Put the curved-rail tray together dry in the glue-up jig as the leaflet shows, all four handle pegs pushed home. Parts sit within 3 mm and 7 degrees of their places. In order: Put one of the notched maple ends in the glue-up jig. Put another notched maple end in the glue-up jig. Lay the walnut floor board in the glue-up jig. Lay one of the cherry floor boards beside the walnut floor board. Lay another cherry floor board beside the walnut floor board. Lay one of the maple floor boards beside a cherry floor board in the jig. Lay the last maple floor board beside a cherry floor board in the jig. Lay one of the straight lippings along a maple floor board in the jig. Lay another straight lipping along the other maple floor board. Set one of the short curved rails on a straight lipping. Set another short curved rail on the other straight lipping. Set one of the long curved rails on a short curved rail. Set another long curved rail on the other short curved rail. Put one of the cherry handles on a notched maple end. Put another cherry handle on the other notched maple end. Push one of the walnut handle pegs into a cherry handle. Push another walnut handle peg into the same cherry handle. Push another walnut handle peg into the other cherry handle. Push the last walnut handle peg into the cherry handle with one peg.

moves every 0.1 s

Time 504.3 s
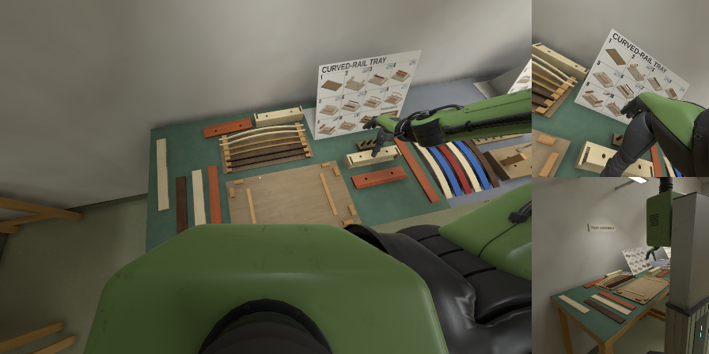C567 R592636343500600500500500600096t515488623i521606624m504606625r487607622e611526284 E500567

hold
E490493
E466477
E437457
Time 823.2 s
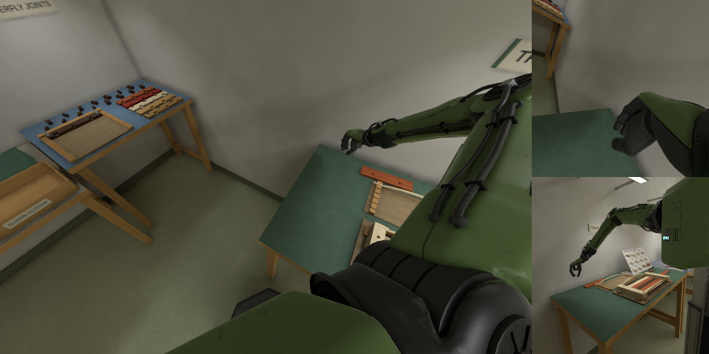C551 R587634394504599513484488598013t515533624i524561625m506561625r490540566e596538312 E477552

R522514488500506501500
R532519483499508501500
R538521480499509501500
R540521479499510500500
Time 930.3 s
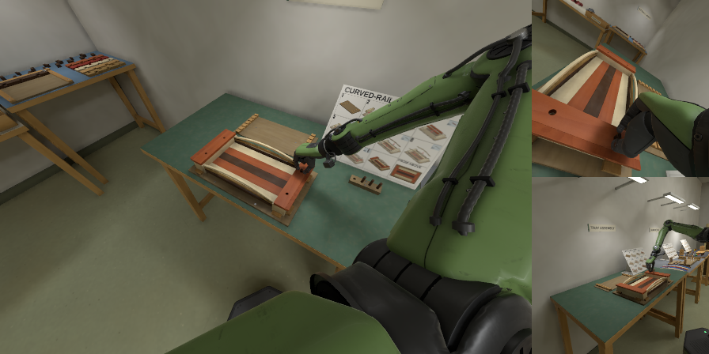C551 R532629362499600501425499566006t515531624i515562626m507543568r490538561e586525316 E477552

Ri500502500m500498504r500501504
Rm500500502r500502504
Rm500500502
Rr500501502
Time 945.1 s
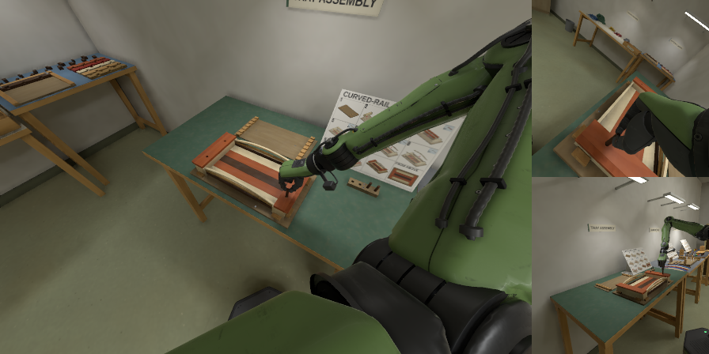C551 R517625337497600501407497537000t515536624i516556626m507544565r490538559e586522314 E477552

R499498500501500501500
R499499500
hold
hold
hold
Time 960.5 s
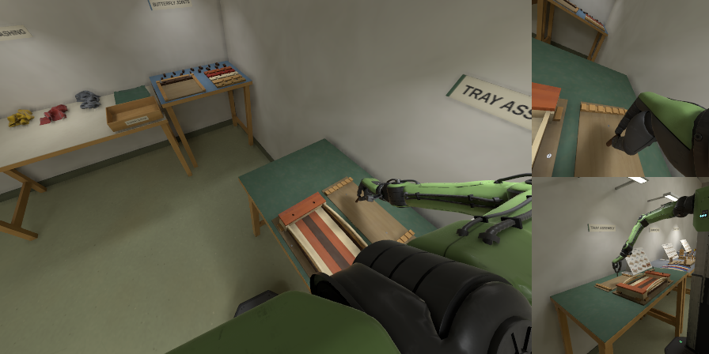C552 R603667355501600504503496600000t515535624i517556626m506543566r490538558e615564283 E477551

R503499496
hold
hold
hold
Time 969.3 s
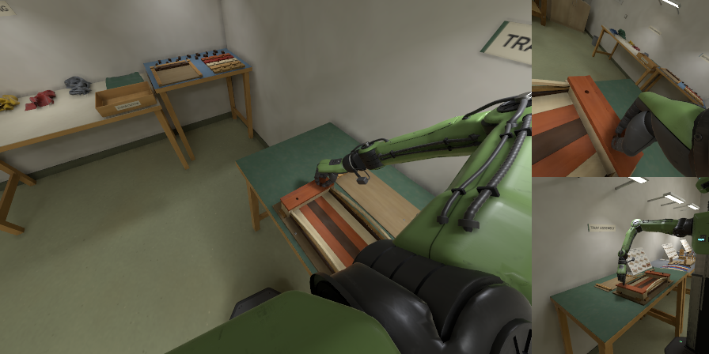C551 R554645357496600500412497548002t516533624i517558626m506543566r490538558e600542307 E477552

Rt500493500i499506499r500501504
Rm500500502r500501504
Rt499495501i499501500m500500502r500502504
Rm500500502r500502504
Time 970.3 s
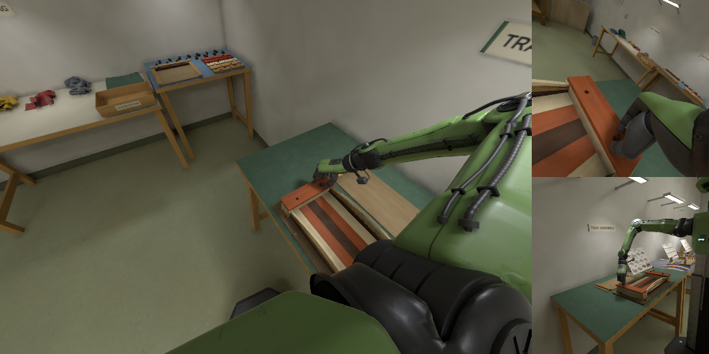C551 R554645357497600500412497548010t515528624i515563626m506543572r490540566e600542308 E477552

R500493499e501493499
R500485500t499500500m500501501e501486499
R500482500t500504500e501483499
R500486499e501487499
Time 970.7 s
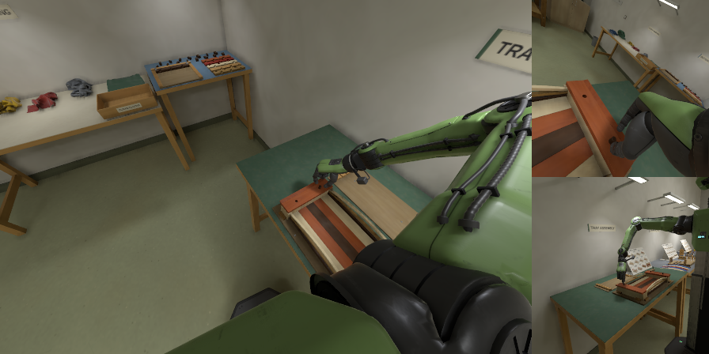C551 R554645357496600500412497548011t514527625i515563626m506544574r490540566e600542307 E477552

R500494499
hold
hold
hold
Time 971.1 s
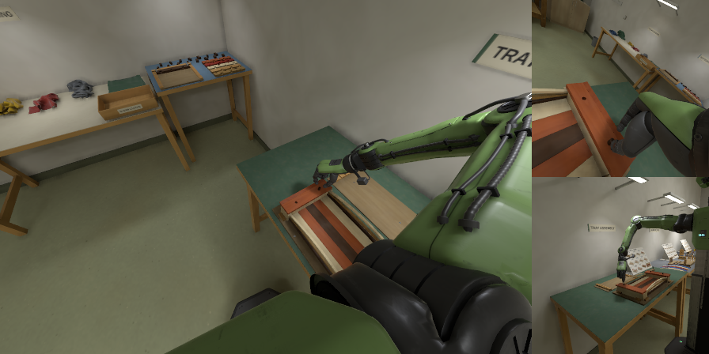C551 R554645357496600500412497548009t515530625i515563626m506544574r490540566e600542307 E477552

R499499500
B499500499
B494500495
B484500488
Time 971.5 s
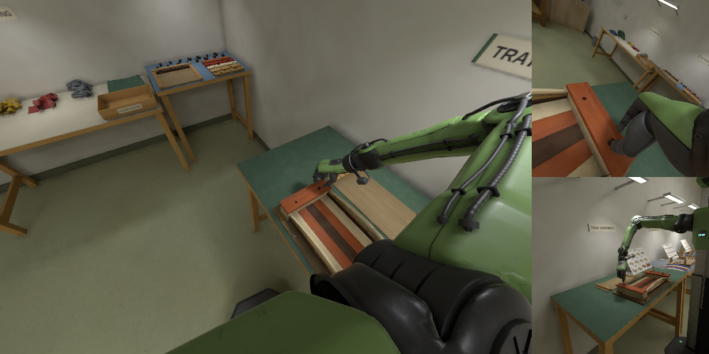C551 R554645357496600500412497548009t515530625i515563626m506544574r490540566e601542306 E477552

B473501479
R502498496 B462501470
B453502464
R502499497 B445502459
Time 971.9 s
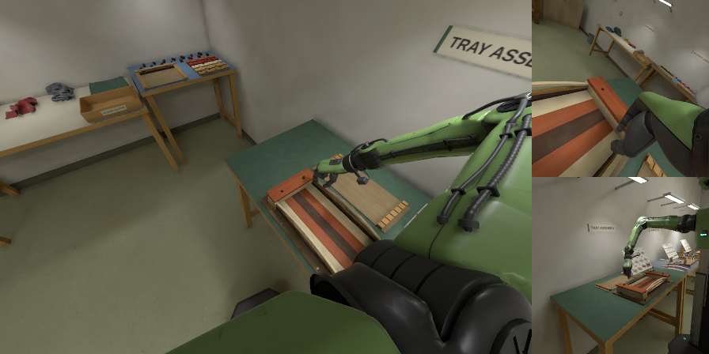C551 R554645357496600499412497548009t515530625i515563626m506544574r490540566e600542307 E477552

B440503456
B436503453
B433503452
B433503452
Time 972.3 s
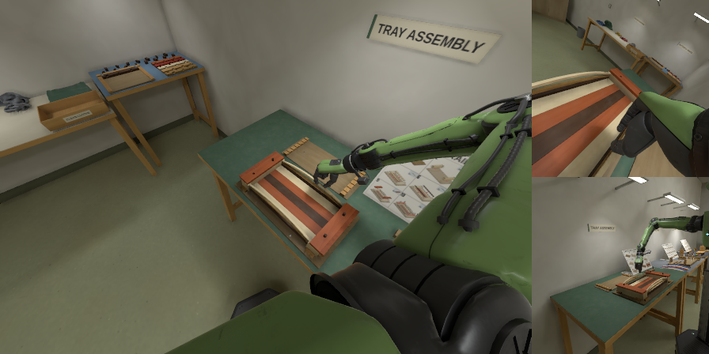C551 R554645357496600500412497548009t515530625i515563626m506544574r490540566e600542307 E477552

B434503452
B437503455
B443503460
B450502465
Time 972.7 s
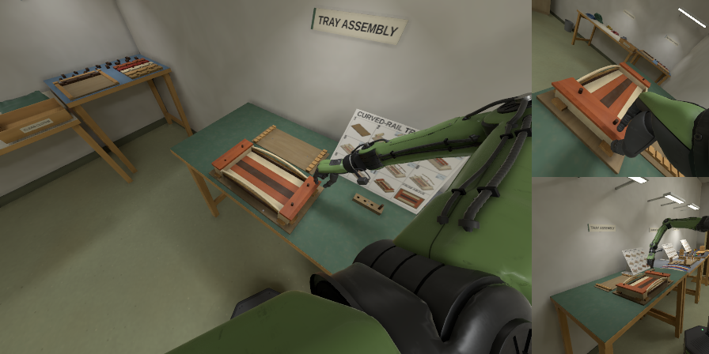C551 R554645357496600500412497548009t515530625i515563626m506544574r490540566e603542303 E477552

B459502472
R498500502 B468501478
B478501486
R498500502 B489501494
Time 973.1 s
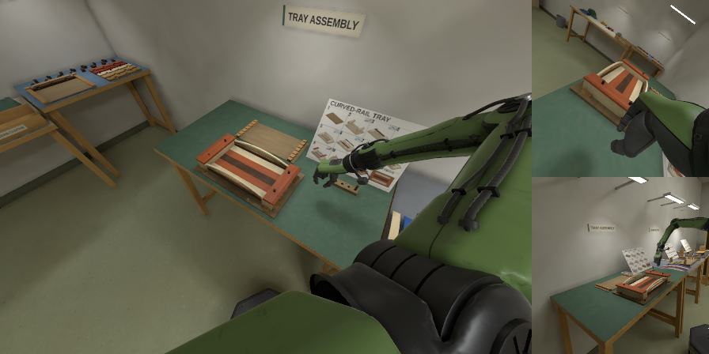C551 R554645357496600500412497548009t515530625i515563626m506544574r490540566e600542308 E477552

hold
hold
hold
hold
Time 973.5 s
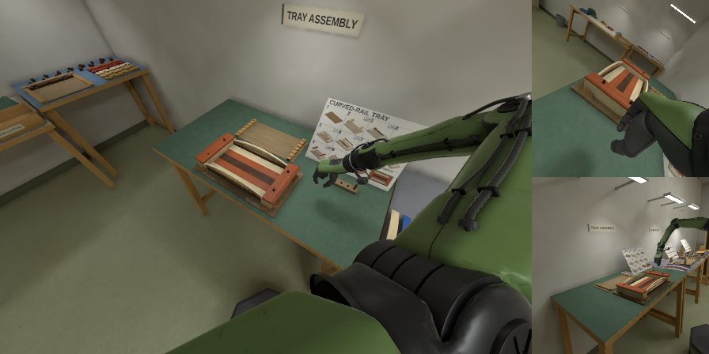C551 R554645357496600500412497548009t515530625i515563626m506544574r490540566e601542307 E477552

hold
hold
R499500500
hold
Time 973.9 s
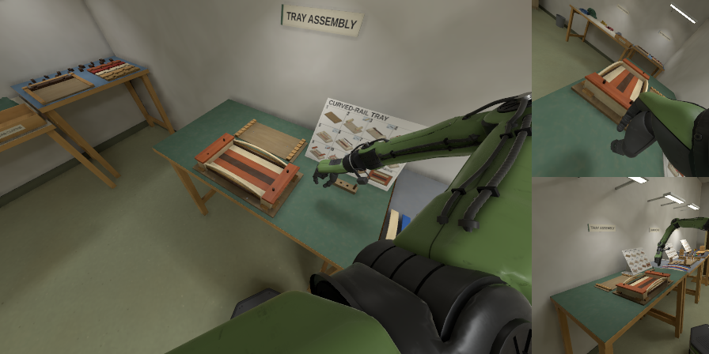C551 R554645357496600500412497548009t515530625i515563626m506544574r490540566e600542307 E477552

hold
R512505502500505500500 B500500500
R525511505500510500500
R534514507501513500500
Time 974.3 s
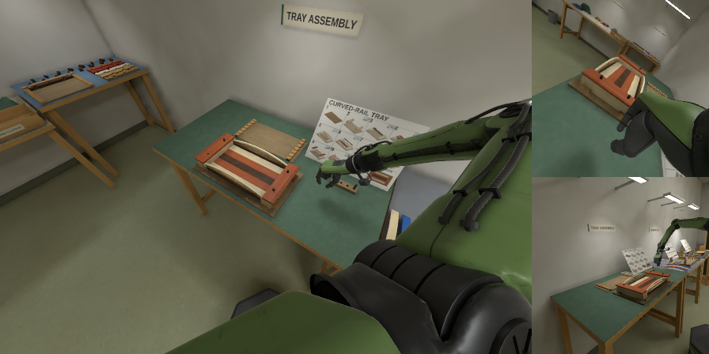C551 R559647358496600500416497554009t515530625i515563626m506544574r490540566e603544305 E477552

R539514509501515500500
R541512509500516499500
R541510509500516499500
R541508509501516499500
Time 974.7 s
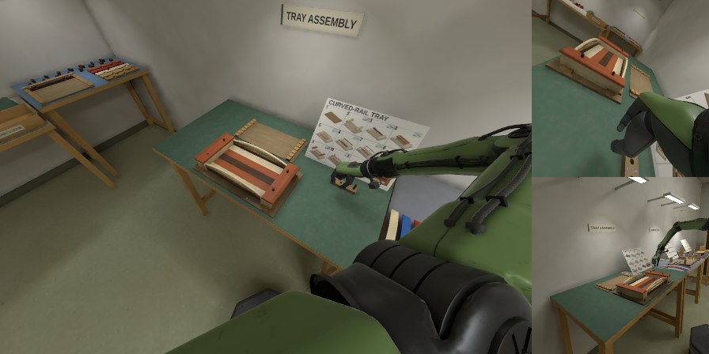C551 R576652362497600501431497572009t515530625i515563626m506544574r490540566e607551299 E477552

R541506509501516499500
R541504509501516499500
R539502509501516499500
R530500507501512500500
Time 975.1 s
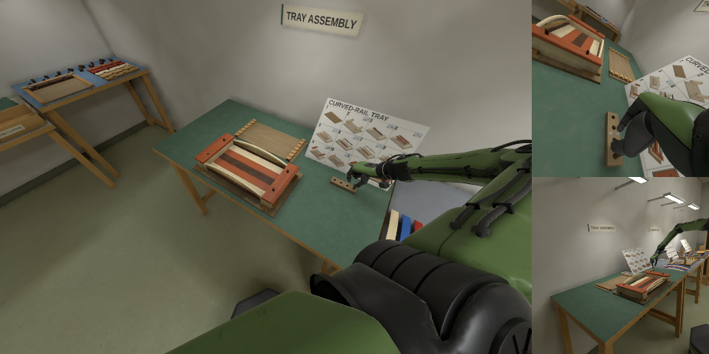C551 R594654366498600503450496586009t515530625i515563626m506544574r490540566e610555295 E477552

R519499504500508500500
R508500502
R502500501500501499500
hold
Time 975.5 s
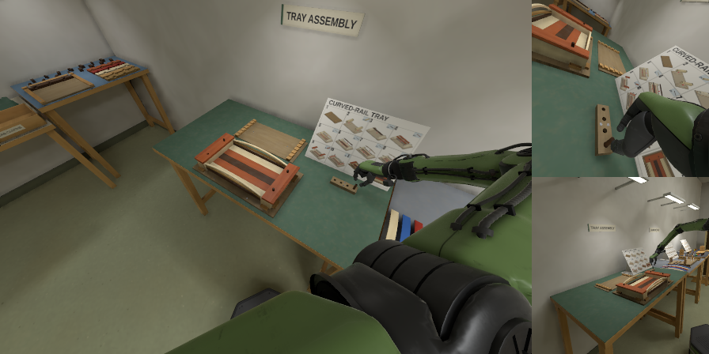C551 R599654367498600503456496590009t515530625i515563626m506544574r490540566e610555294 E477552

hold
hold
R499505500e500505500
R499512500e500512500
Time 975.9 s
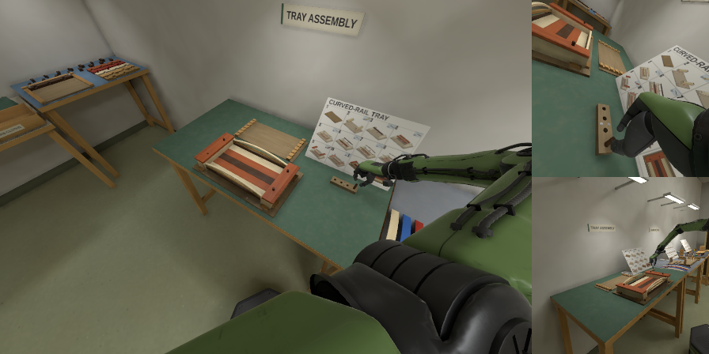C551 R599654367499600503456496590009t515530625i515563626m506544574r490540566e610555294 E477551

R500516500e500516500
R501513500e500513500
hold
R499500500
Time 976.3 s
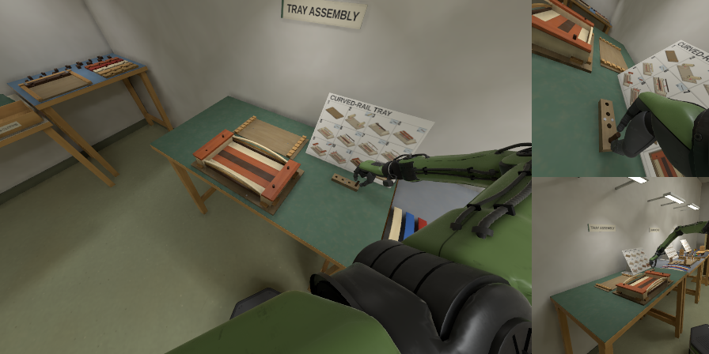C551 R599654367498600503456496590009t515530625i515563626m506544574r490540566e610555294 E477552

hold
hold
R500500500
Rt500506500i500494500
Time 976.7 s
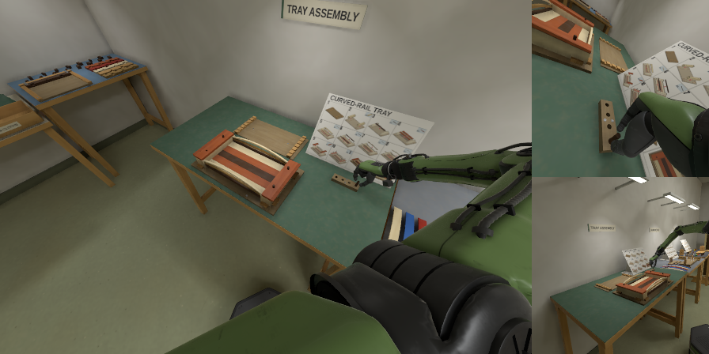C551 R599654367499600503456496590008t515530625i515563626m506544574r490540566e610555294 E477552

hold
Rt500506500i501494500
Rt500506500i501494500
Rt500503499i500497499
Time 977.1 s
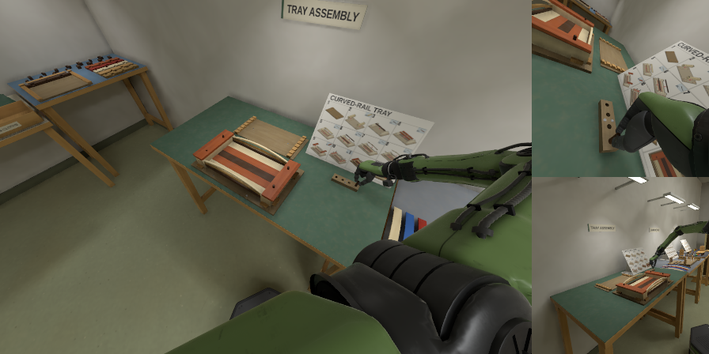C551 R599654367499600503456496590000t515536625i516557627m506544574r490540566e610555294 E477552

Rt501508497i501492497m500500499r500500499
Rt501513495i502487495m500500497r500500497
Rt502515494i503485494
Rt502515495i503485494m500500497r500500497
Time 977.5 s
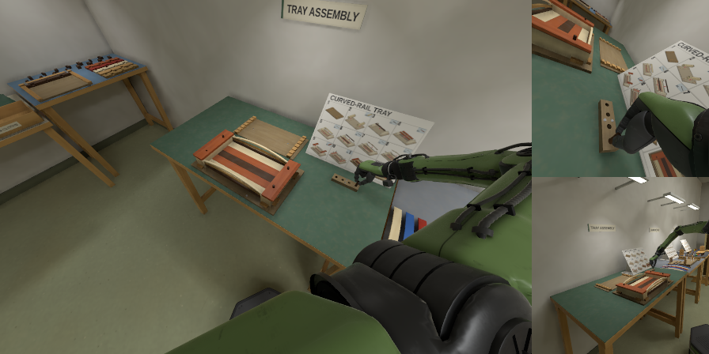C551 R599654367499600503456496590000t515537624i517556626m506544571r490540563e610555294 E477552

Rm500500497r500500497
Rm500500497r500500497
Rm500500497r500500497
hold
Rm500500498r500497499
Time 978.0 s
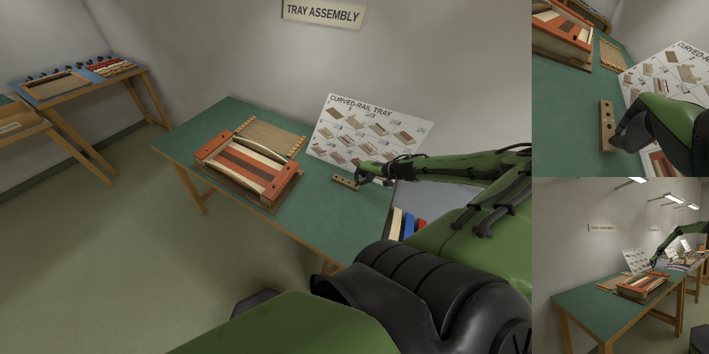C551 R599654367499600503456496590000t515537624i517556626m507544567r490540559e610555294 E477552

Rr500498499
Rr500498500
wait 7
R500499500
R500495500e500495500
R500487500e500488500
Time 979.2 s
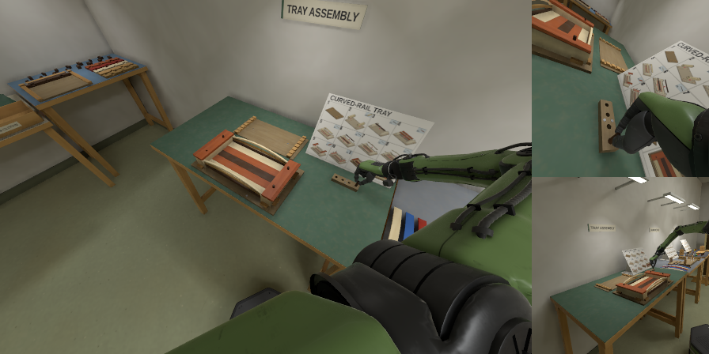C551 R599654367498600503456496590000t515537624i517556626m507544566r490538559e610555294 E477552

R499479499e500481500
R499474499e500477501
R499472499e499476502
R500472499e499477501
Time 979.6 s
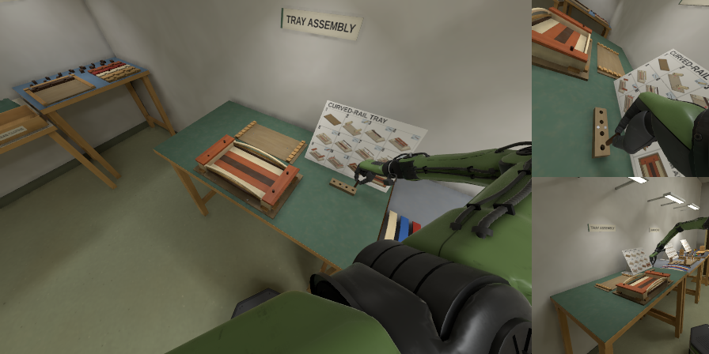C551 R599653368498600503456496590000t515537624i517556626m507544566r490538559e610555295 E477552

R500475498e500478500
R500475497e500478500
R499476497e500478500
R499479497e501479499
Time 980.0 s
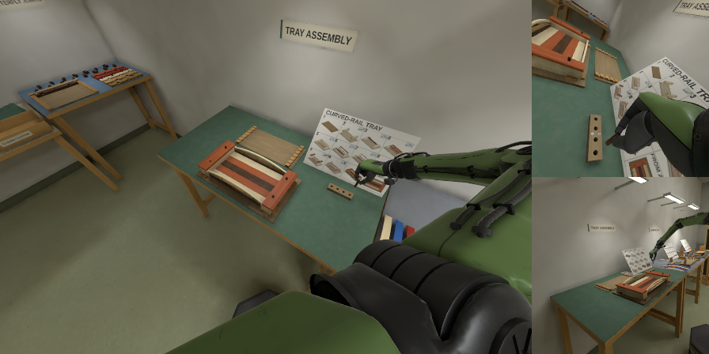C551 R599653368498600503456496590000t515537624i517556626m507544566r490538559e610555294 E477552

R499487498e501485498
hold
hold
hold
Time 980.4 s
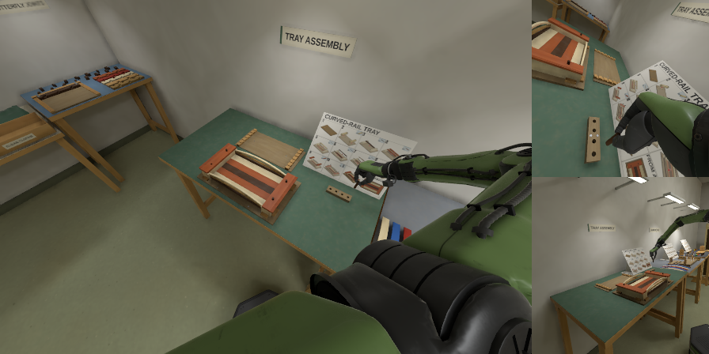C551 R599654367499600503456496590000t515537624i517556626m507544566r490538559e610556294 E477551

hold
hold
B501500502
B504500510
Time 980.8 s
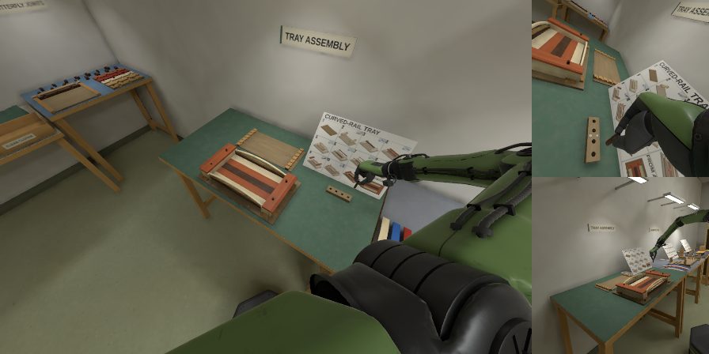C551 R599654367499600503456496590000t515537624i517556626m507544566r490538559e610555294 E477552

B508500521
R498500502 B512500533
B516501544
B520501555
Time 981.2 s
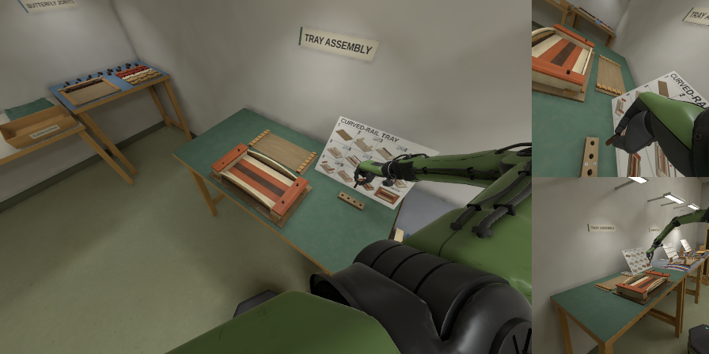C551 R599654367498600504456496590000t515537624i517556626m507544566r490538559e608555298 E477552

R498499501 B523501562
B526502568
R498500500 B528502573
B529502575
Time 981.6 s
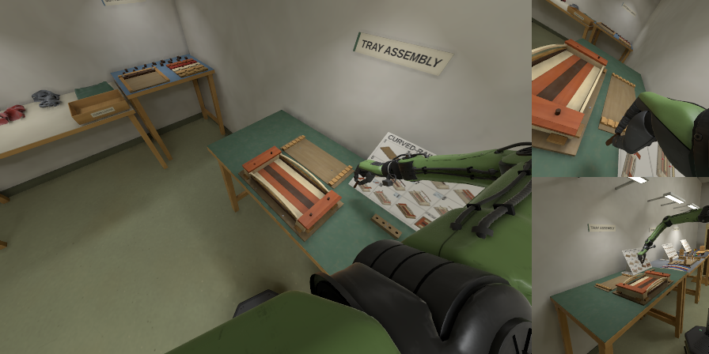C551 R599654367498600503456496590000t515537624i517556626m507544566r490538559e610555294 E477552

B529502577
B528502577
B527502574
B526502569
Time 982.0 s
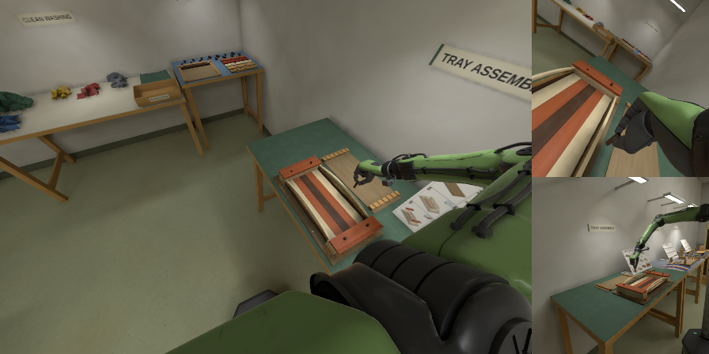C551 R599654367498600503456496590000t515537624i517556626m507544566r490538559e607555298 E477552

B524502563
R500499499 B521501555
B517501546
B513501536
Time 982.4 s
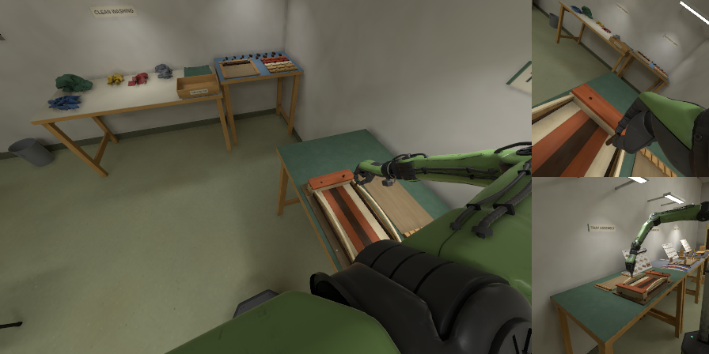C551 R599654367499600503456497590000t515537624i517556626m507544566r490538559e609555296 E477552

R502499498 B509501525
R502499498 B505500513
R502500498
hold
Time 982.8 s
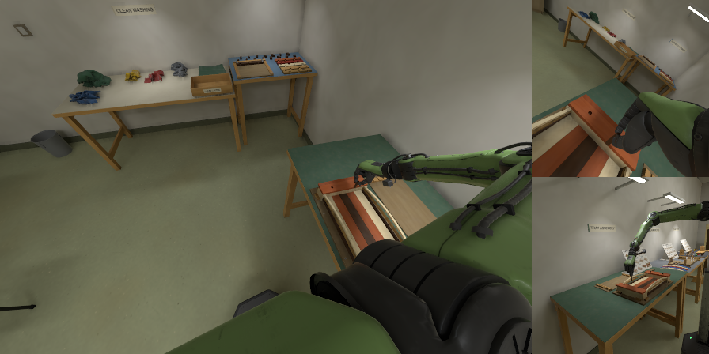C551 R599654367499600503456497590000t515537624i517556626m507544566r490538559e610555294 E477552

R501499499
hold
hold
hold
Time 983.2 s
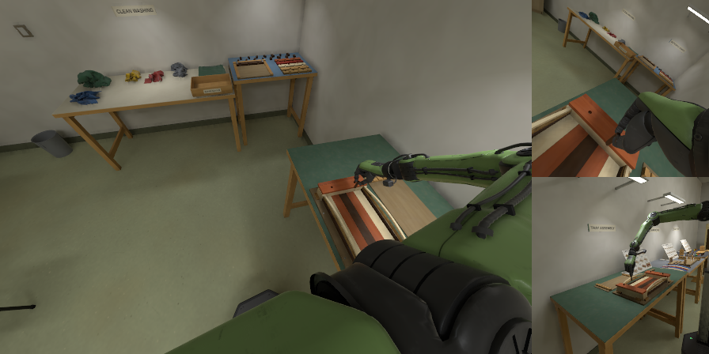C551 R599654367498600503456496590000t515537624i517556626m507544566r490538559e610555294 E477552

hold
hold
R490495503500496500500
R478490506500492500500
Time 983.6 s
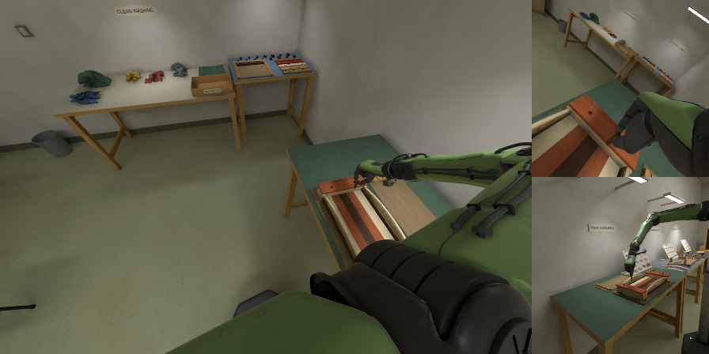C551 R598654368498600503454496589000t515537624i517556626m507544566r490538559e610555295 E477552

R470486508500489500500
R466484509500487500500
R466481509500487500500
R468481508500488501500
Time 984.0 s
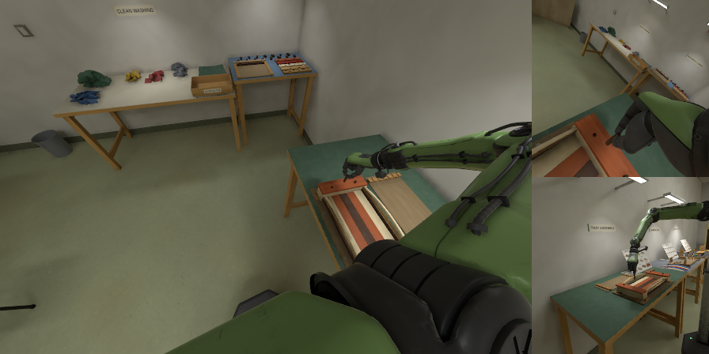C551 R586648371498600503441496581000t515537624i517556626m507544566r490538559e606548301 E477552

R476485505500490501500
R485490503501494500500
R493495502
R498498500500499501500
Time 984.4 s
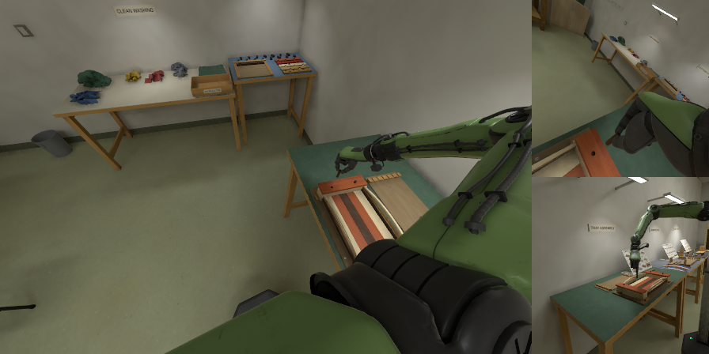C551 R577642373497600504432496573000t515537624i517556626m507544566r490538559e604545304 E477552

hold
R500500500500500500500
hold
hold
